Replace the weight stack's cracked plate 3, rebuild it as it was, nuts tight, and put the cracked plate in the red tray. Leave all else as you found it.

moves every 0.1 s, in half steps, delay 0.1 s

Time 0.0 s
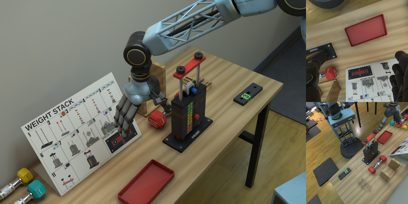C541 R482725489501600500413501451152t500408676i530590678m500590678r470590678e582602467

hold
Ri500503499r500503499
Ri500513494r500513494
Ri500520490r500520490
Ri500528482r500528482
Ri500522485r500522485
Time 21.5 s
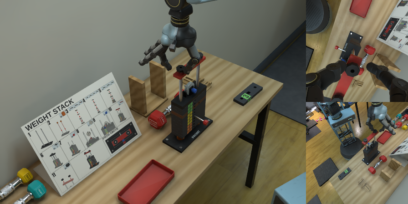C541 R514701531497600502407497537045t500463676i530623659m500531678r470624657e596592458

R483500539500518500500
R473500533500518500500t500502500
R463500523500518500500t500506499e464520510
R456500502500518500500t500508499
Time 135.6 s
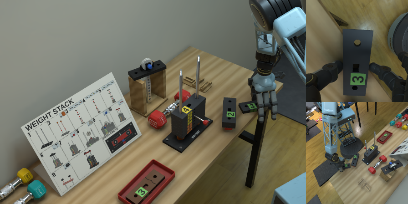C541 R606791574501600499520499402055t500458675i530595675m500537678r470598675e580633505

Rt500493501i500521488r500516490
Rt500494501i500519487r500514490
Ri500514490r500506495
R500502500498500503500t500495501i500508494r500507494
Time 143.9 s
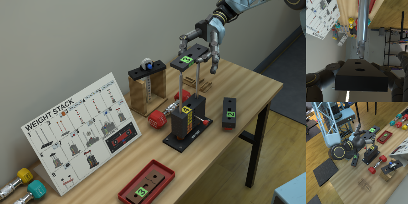C541 R525699541441531426578501438048t500465675i530595677m500536677r470607671e599616500

R504518501501502498500
R504522501
R503520499500500500500
R500520500
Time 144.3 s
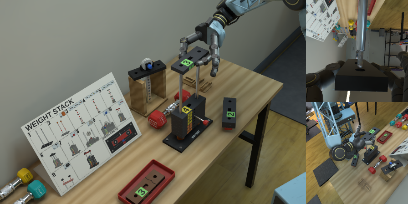C541 R526703541440532426578500437048t500465675i530595677m500536677r470607671e599617501

R500522500
R502522501
R502518501
R502510501
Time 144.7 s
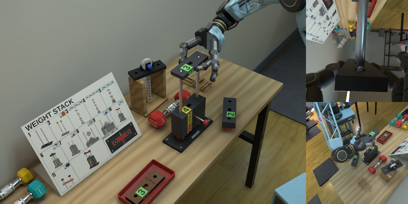C541 R525709541441532426578501438048t500465675i530595677m500536677r470607671e598620503

hold
hold
hold
R501502498505500496500
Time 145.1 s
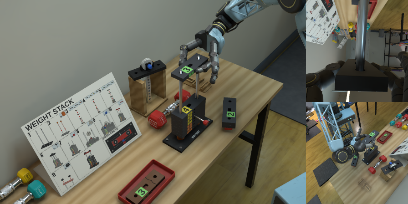C541 R525710541441532426578501437048t500465675i530595677m500536677r470607671e598620503

R501510498511500491500
R500516500517500485500
R500522500518500483500
R501528498518500483500
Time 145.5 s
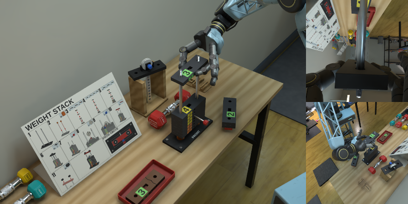C541 R525715541444545430578500438048t500465675i530595677m500536677r470607671e596617499

R501536498517500485500
R500554500511500491500
R500576500
R502590501
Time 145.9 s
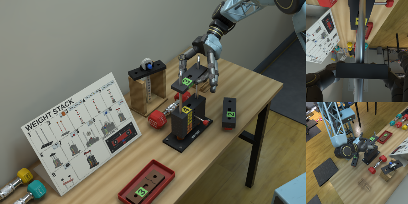C541 R525727541448554434578500438048t500465675i530595677m500536677r470607671e592619500

R502590501
R502584501e477544528
R502578501
R502560501
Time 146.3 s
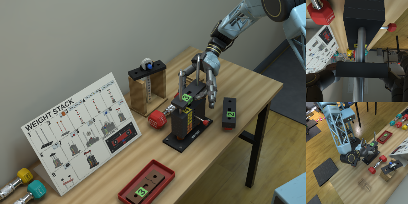C541 R525747541448554434578500438047t500465675i530595677m500536677r470607671e588630507

R503542499
R503528499
R500522500t500523493m500464487
R500510500t500508498m500487497
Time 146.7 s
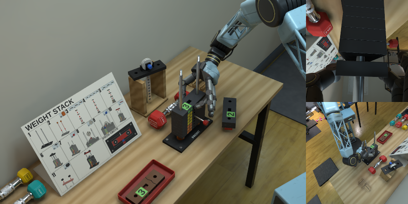C541 R525755541448554434578500438048t500465675i530595677m500536677r470607671e586634510

Rt500499500m500500501
R500502500
Rm500501500
Rt500499500
Rt500498500m500502499
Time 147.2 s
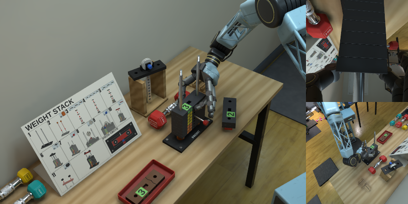C541 R525755541448554434578500438053t500462675i530595677m500539678r470607671e586634510

Rt500493500i500510495m500505500r500506496
Rt500492500i500517491m500505500r500507495
Rt500494500i500517490m500503500r500513490
Rt500497500i500515490m500500501
Ri500510492m500499500r500509493
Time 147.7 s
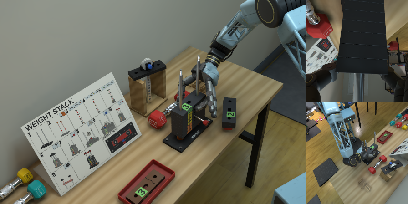C541 R525755541448554434578500438064t500456675i530609669m500543678r470613667e586634510

Ri500511491r500508493
Ri500508493r500505496
Ri500506495r500504497
R503498502t500498500m500502500
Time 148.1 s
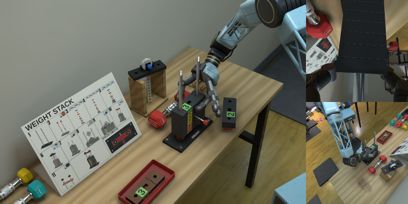C541 R525755541448554434578500438063t500456675i530622659m500542678r470624658e586634510

R513496516t500497500m500504500
R526494532
R541492550m500502500
R551490561t500499500m500499500
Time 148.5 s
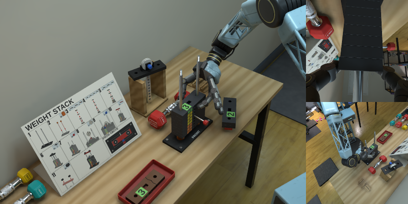C541 R528754544448554434578500438068t500454675i530625657m500545678r470624657e588635511

R558494568500494500500m500499500
R563502567500488500500
R569518559500478500500
R577534547500468500500
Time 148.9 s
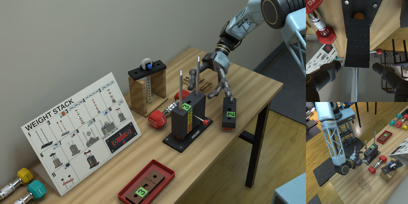C541 R540753558451555432581500441068t500453675i530625657m500545678r470624657e593641518

R580548528498464499500
R583554513499466497500
R578554502501466498500
R570550499500466500500
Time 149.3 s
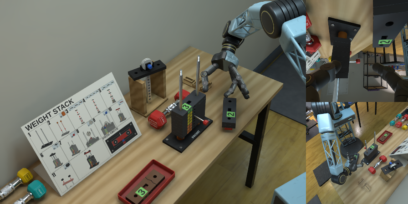C541 R558762565469555422593499462068t500453675i530625657m500545678r470624657e596656527

R553542500498470499500
R539530500499476497500
R520516499501486498500
hold
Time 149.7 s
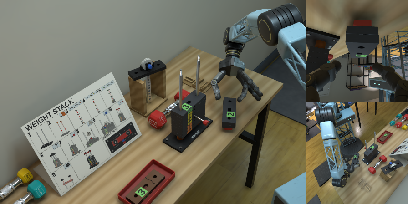C541 R571771565487554417599498484068t500453675i530625657m500545678r470624657e595665530

hold
hold
hold
R497512486
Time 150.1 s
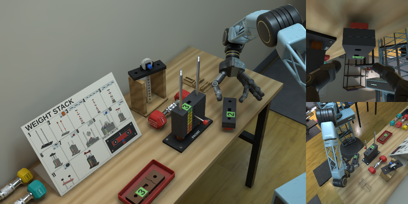C541 R571772565488555417599498485068t500453675i530625657m500545678r470624657e595665530

R495526472
R492534466
R495534468t500502500m500498500
R497532479t500501500m500499500
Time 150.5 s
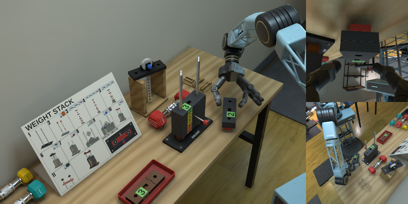C541 R570776560488554417599498485068t500453675i530625657m500545678r470624657e594665530

R498526492t500508499i500497502m500488498r500497503
R499516497t500501500i500500499m500499500r500501500
R500504500500502500500t500503500i500501499m500496500
R500498500t500500501m500503501r500501499
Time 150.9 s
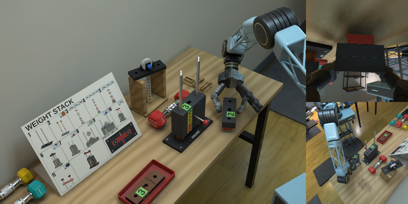C541 R570782557488554417599498485059t500457675i530623658m500539677r470624657e593667530

Rt500501501m500499501
Rt500504500m500496500
Rt500505500m500495500
Rt500505500m500495500
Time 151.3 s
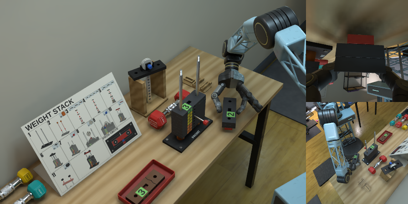C541 R570782557487554417599499484056t500458676i530625657m500538678r470623659e593666530

Rt500505500m500499500
Ri500499501m500492498
Rt500516496i500494505m500474492r500498501
Rt500527492i500493506m500458484r500495504
Rt500530490i500493506m500455481r500492507
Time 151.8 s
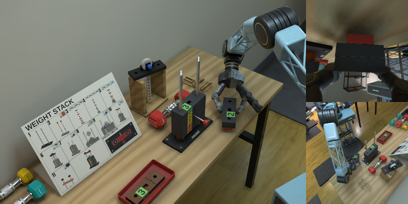C541 R570782557487554417599498484049t500462676i530621660m500534677r470618663e593666530

Rt500531489i500492506m500454480r500493505
Ri500492506r500495504
Ri500492506r500495503
R500498500i500492505r500494504
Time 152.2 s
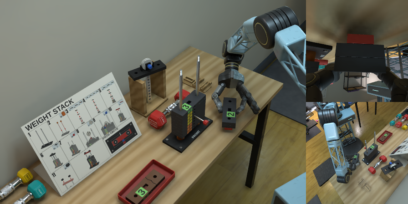C541 R570782557488554417599498484048t500463675i530613666m500534677r470611668e593666530

R500490500i500492505
R500480500i500492505r500494503
R500466500i500492505r500496502
R500458500
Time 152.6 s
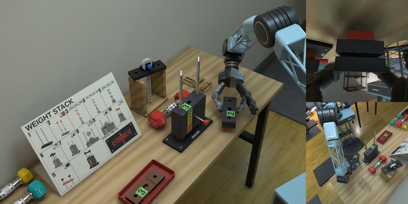C541 R570779557487554417599498484048t500463675i530603673m500534677r470603673e593664529

R501454503i500496502r500495502
R501460503
R501476503
Ri500499500r500495502
